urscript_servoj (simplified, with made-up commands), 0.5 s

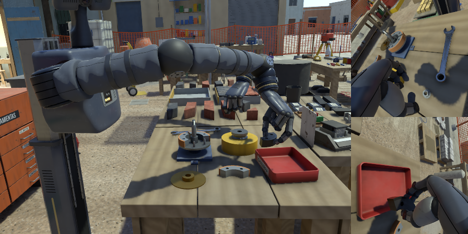R joints 103 0 -117 49 87 -90 71, 659 -97 102, -33 -20 -92, 82 -55 -18, 19, tips 15 30 124, 24 65 126, 7 64 125, -10 42 56, -22 42 51. L joints 87 38 -86 65 123 -96 -97, 556 215 85, 0 0 -100, 58 81 0, 15, tips 17 -26 106, 17 -68 107, 6 -44 74, -10 -41 66, -21 -38 59. Torso joints 642. Base. Camera 509 -911 415, -16 94 -29, 99 15 -5
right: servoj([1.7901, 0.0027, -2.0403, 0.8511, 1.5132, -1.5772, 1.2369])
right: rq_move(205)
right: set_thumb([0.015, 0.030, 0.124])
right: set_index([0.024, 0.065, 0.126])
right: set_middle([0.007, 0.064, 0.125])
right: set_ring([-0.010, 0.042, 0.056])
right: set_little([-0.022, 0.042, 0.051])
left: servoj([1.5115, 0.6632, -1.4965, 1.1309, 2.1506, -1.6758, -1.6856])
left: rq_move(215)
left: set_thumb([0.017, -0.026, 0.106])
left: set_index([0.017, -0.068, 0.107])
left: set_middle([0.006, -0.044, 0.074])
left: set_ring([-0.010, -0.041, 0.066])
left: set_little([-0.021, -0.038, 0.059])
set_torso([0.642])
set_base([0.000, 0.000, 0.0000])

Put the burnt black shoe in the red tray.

right: servoj([1.5792, -0.0543, -1.9049, 0.6072, 1.2752, -1.4874, 1.0932])
right: rq_move(244)
right: set_thumb([0.016, 0.048, 0.118])
right: set_index([0.023, 0.055, 0.123])
right: set_middle([0.006, 0.055, 0.121])
right: set_ring([-0.010, 0.042, 0.057])
right: set_little([-0.021, 0.041, 0.051])
left: servoj([1.5138, 0.6658, -1.4985, 1.1350, 2.1534, -1.6749, -1.6845])
left: set_thumb([0.017, -0.026, 0.107])
left: set_middle([0.006, -0.043, 0.074])
left: set_ring([-0.010, -0.041, 0.065])
left: set_little([-0.021, -0.039, 0.059])
set_base([0.000, 0.000, 0.0004])
